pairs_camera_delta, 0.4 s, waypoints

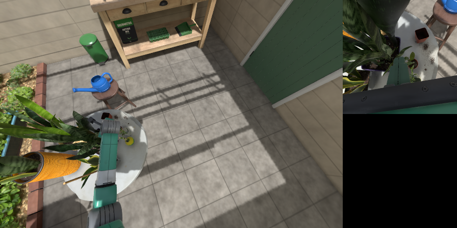R -422 92 714, -61 12 79, 20 -93 30, 0. Camera 1528, 0 -36 -93

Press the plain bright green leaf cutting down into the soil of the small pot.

position x=+4 y=-6 z=+2 grip=+5
